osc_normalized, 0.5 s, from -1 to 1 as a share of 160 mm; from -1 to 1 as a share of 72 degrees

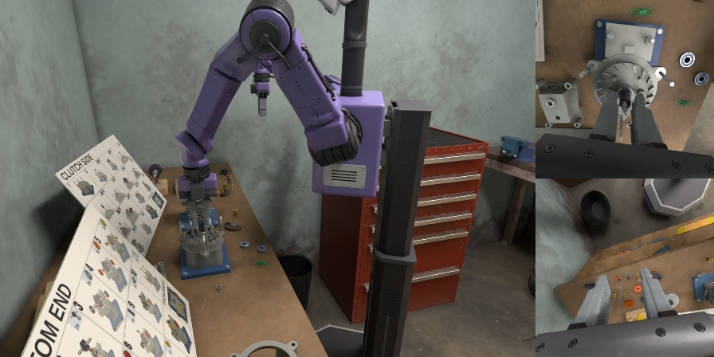R 419 -330 318, 0 0 -100, -39 92 0, 42. L 399 294 130, 0 0 -100, -90 -44 0, 21. Base. Camera 1 1001 534, 27 -90 -34, -96 -28 -1

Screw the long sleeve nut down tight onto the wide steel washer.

[0.000, 0.000, 0.000, 0.000, 0.000, 0.000, 0.11, -0.003, -0.002, 0.000, 0.000, 0.001, -0.239, 1.00, 0.000, 0.000, 0.000]
